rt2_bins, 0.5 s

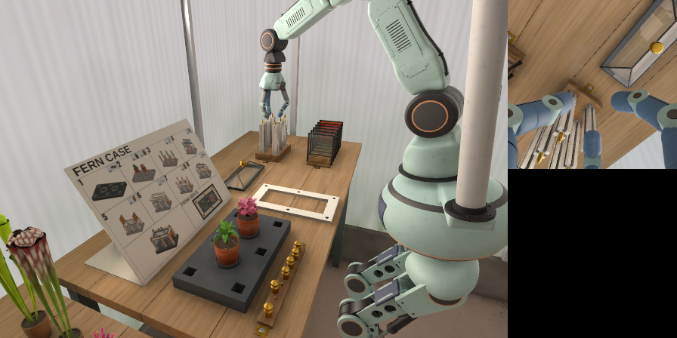R 472 -144 234, 3 0 -100, 98 18 3, 40, tips 0 -28 146, 24 14 147, -24 14 147. Base. Camera 99 879 504, 37 -83 -42, -92 -40 -2

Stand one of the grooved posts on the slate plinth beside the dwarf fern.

0 145 55 106 129 133 94 183 128 128 128 128 128 128 128 128 128 128 128 128
